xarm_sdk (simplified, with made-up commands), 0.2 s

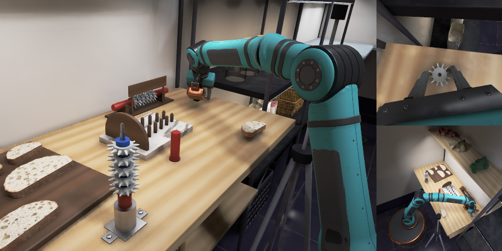R 693 -593 17, 7 -46 -88, -99 -15 0, 55. Base. Camera 287 556 430, 34 -84 -42, -92 -40 6
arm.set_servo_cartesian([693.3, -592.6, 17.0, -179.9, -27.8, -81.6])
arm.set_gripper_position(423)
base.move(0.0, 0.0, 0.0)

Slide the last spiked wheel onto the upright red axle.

arm.set_servo_cartesian([692.1, -584.1, 42.8, -179.9, -27.8, -81.7])
arm.set_gripper_position(346)
base.move(-0.2, 0.2, 0.0)
